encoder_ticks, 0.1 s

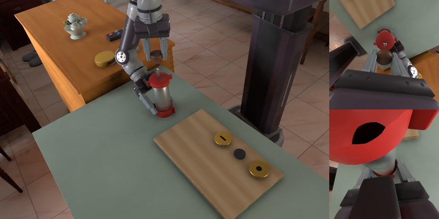R joints -12 101 0 48 -114 -58 38, 486 78 805, -18 75 -64, 97 23 -1, 67. L joints -16 34 26 85 0 35 -108, 474 70 1013, 0 0 -100, 83 -56 0, 40. Torso joints 833. Base. Camera 739 698 1452, -27 -65 -71, -87 48 -11
1911,3194,2052,2591,746,1391,2484,67,1864,2436,2338,3016,2045,2448,823,40,833,0,0,2048

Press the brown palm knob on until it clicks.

1910,3191,2052,2593,744,1393,2484,58,1874,2439,2338,3014,2054,2445,806,31,833,0,0,2048
